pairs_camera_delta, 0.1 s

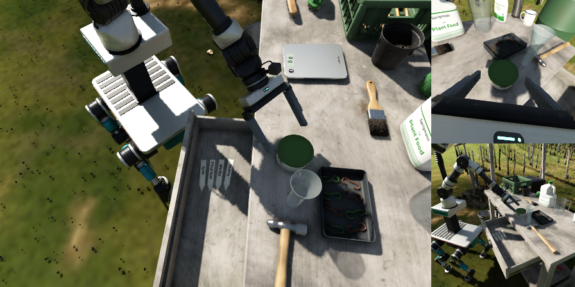R 204 -23 762, 52 81 27, -77 58 -26, 128. Camera 1638, -6 -46 -88

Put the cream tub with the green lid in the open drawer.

position x=+22 y=+33 z=+10 rotation rx=+0.0 ry=+0.4 rz=-0.2
